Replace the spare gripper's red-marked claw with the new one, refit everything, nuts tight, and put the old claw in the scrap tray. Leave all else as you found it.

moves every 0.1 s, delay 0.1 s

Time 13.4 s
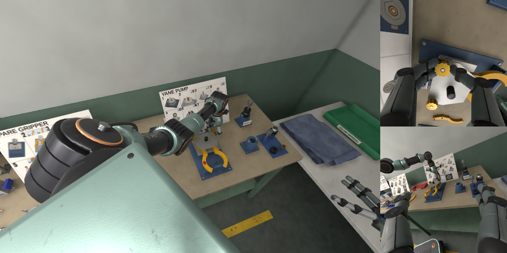C551 R630643296444516581580532550126t500425646i512574647m488574647e596617208 L535688393500600500569500428019t500519644i512483646m488482646e489613329 E546551

L498498499500438500500
L498499499500439500500t500471485
L498499499500439500500
L498498499500439500500
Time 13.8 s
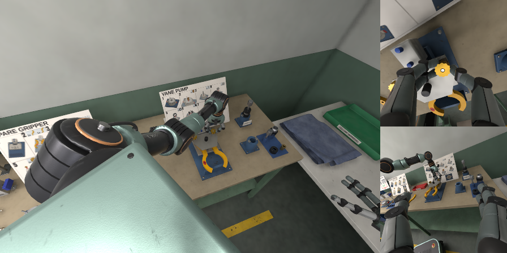C551 R630643296444516581580532550126t500425646i512574647m488574647e596617208 L535688393500600500600500507019t500519644i512483646m488482646e489613329 E546551

L498498499500438500500
L498498499500449500500
L498498498500471499500
Lt500473486i500521491m500523490
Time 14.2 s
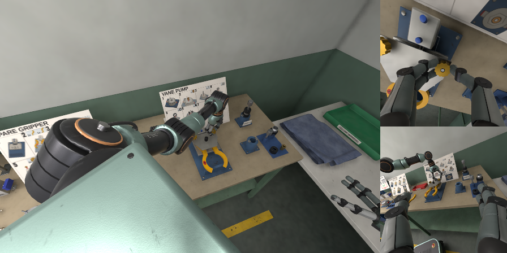C551 R630643296444516581580532550126t500425646i512574647m488574647e596617208 L534687393500600500574500568019t500519644i512483646m488482646e489612329 E546551

Lt500478490i500516494m500518493
Lt500475489i500519493m500520492
Lt500486494i500511496m500512496
Lt500498500i500501500m500501500
Lt500501500i500499500m500499500
Lt500502500i500497500m500497500
L499499499500511500500t500502499i500496500m500496500
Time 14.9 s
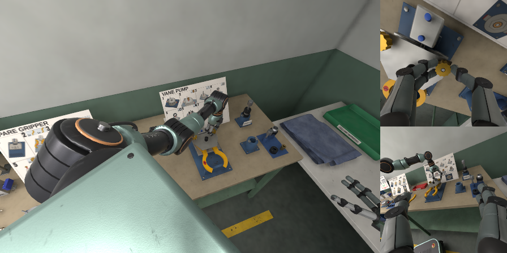C551 R630643296444516581580532550126t500425646i512574647m488574647e596617208 L535687393500600500573500568024t500522645i512481646m488480646e489613329 E546551

L499499499500533500500t500504500i500493500m500494500
L500499498500551500500t500505500
L500499498501558500500
L499498498501560500500
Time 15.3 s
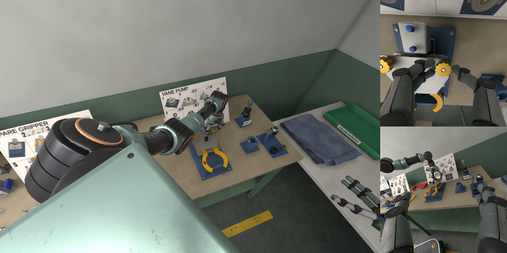C551 R630643296444516581580532550126t500425646i512574647m488574647e596617208 L535688393500600500599500514035t500527645i512475646m488475646e489613329 E546551

L498498498500560500500m500499500
L498499498500560500500
L499499499500560500500
L499499499500560500500
